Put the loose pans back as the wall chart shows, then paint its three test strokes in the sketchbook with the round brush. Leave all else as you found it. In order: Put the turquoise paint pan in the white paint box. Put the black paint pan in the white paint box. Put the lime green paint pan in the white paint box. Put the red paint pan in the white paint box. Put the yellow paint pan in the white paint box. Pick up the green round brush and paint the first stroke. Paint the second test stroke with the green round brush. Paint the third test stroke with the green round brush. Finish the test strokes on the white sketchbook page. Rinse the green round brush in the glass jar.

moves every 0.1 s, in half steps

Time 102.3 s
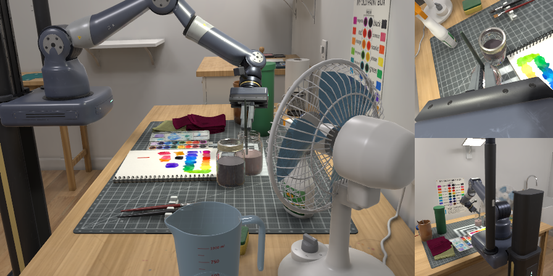C517 R525583534484571431403500523007e467489582

R523500502
R518492519
R506456516
R492418498
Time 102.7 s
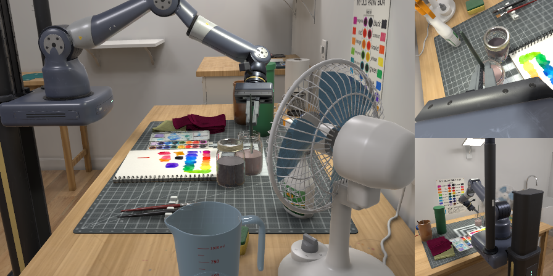C517 R528577536484570431403500523007e467491583

R486396490
R484398491
R479416502499498503500
R468434517
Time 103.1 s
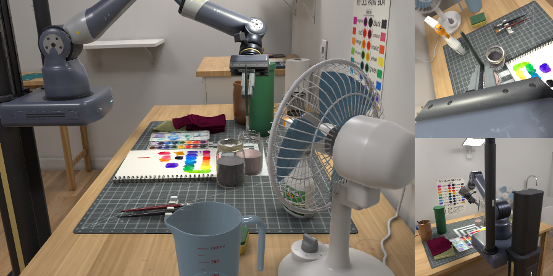C517 R524558536484570431402500521007e460476583

R452470544497496502500
R438500566495494503500
R432514575496492505500
R430516576496494505500
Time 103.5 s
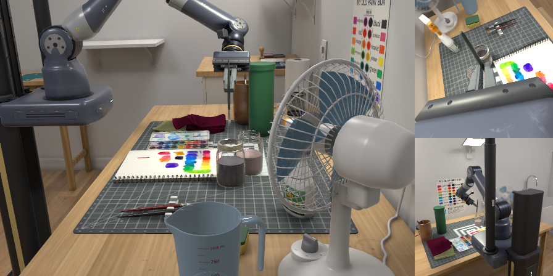C517 R511557550486568428401498516007e453465590

R432516575498494504500
R431516573498494504500
R428514575496494505500
R430514576496494505500
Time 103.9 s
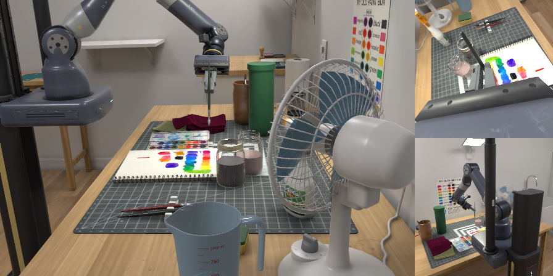C517 R497561567488565425401495511007e448460600

R430516576498494504500
R432516575498494504500
R430518576496494505500
R433522572496494505500
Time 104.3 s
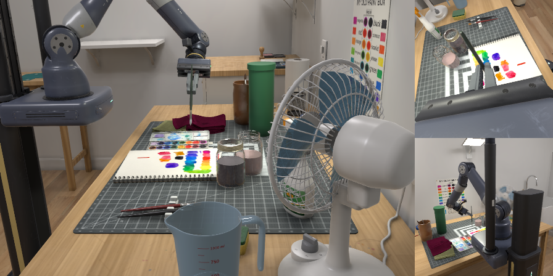C517 R483565584491563423400493506007e443458611

R442540561498494504500
R452562551498496504500
R472582531499498503500
R489590512501498502500
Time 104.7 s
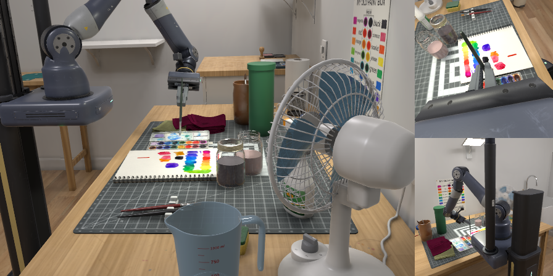C517 R474577594491561421401490503007e445465622

R497560499
R499520498
hold
hold
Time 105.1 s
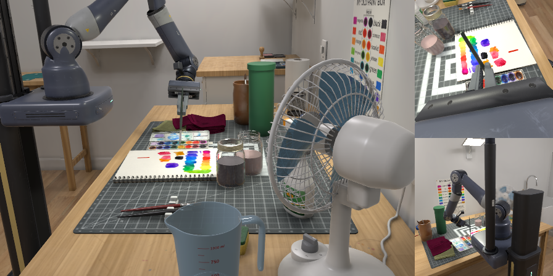C517 R474585594492561422401490503007e449471624

R500506500
R500514500
R500514500
R500510500
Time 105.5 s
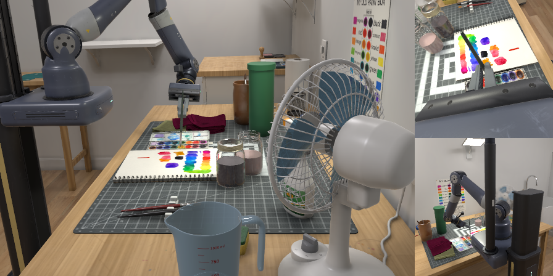C517 R474587594492561421401490503007e450472625

R497506499
hold
hold
hold
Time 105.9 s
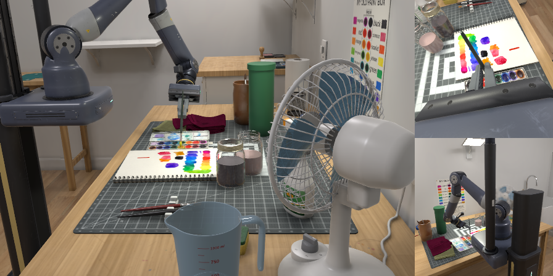C517 R474588594492561421401490503007e450473625

R496500498
R493500497
R496500498
R503496498
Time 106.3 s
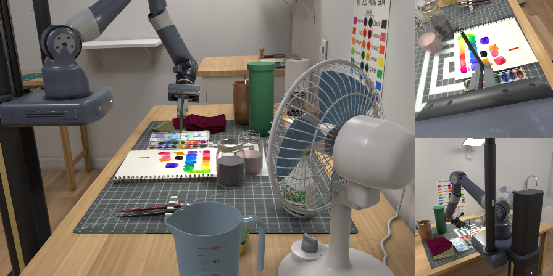C517 R474587594492561421401490503007e450473625

R503474498
R494450494
R474440476499500503500
R454444456499500506500
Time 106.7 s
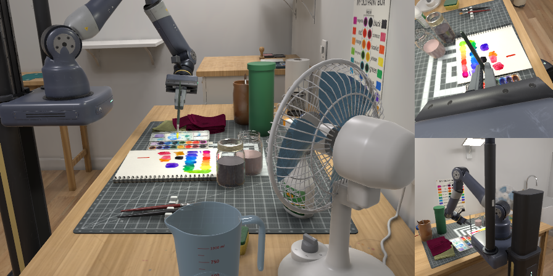C517 R471577591491561422401489503007e446466622

R437466439500500507500
R425488428500500507500
R419498422498500508500
R420502424498500508500
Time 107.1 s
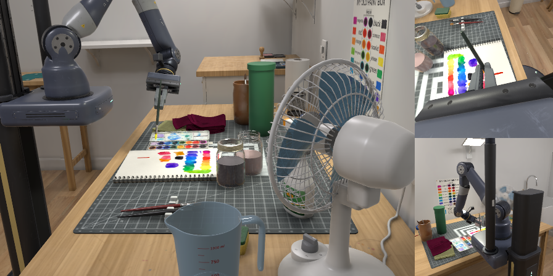C517 R457575578488561421401484502007e441457615

R426516429501500509500
R434532438500502507500
R461550464501502504500
R487560487
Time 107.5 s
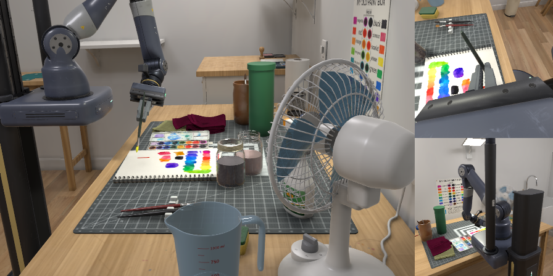C517 R443583566484560422402478503007e447461610

R499544498
R500520500
hold
hold
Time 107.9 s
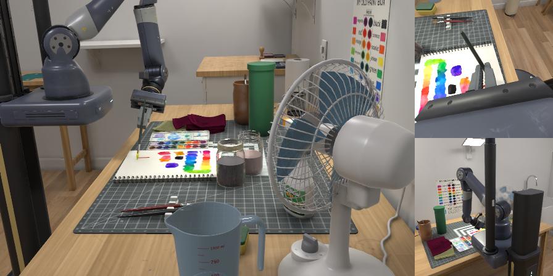C517 R444587566484560422402478503007e451467612

R499504498
hold
hold
R511504498
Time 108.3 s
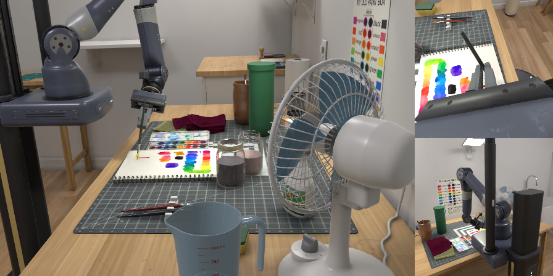C517 R444587566484560421402478503007e451467612

R525504498
R532502498
R533502499
R533502499
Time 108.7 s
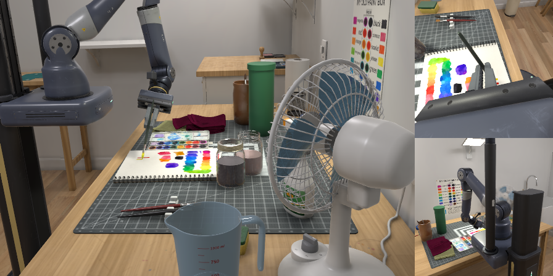C517 R449588565483560422403477503007e452468610

R533498499
R525482498
R513460498
R504428499
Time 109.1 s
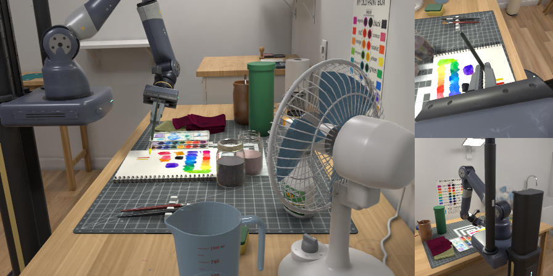C517 R455582565484561422402479503007e450464608

R508406497501502497500
R530412484502504496500
R558432471501506494500
R579458464501508494500
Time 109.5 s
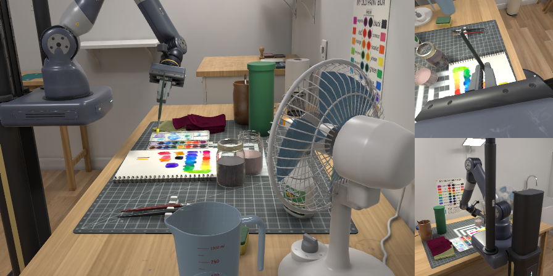C517 R464565561484562424402482506007e439451601

R593474459502508492500
R595482458502506492500
R596482457503506491500
R596484457503506491500
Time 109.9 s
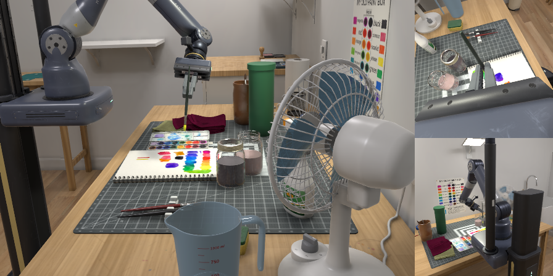C517 R482561553483565426401487511007e443454594

R595484458503506491500
R594484461503506491500
R598484459503508491500
R595484458503508491500
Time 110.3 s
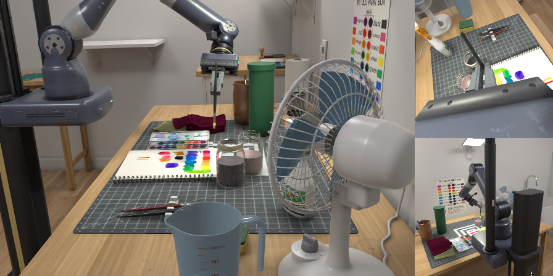C517 R503558544483568428402493516007e450461588

R595484458503508491500
R591486460502506489500
R585498465502506489500
R555532482
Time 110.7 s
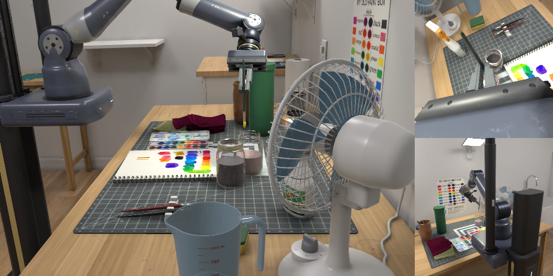C517 R525556535484571431403500523007e458473582

R521568503
R506584513
R503584515
R504586514
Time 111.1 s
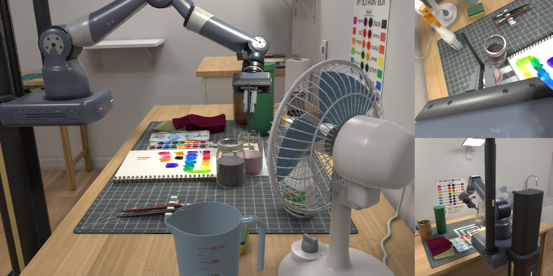C517 R527575537484570431403500523007e465484583

R501578512
R485548503
R473516492
R486498478
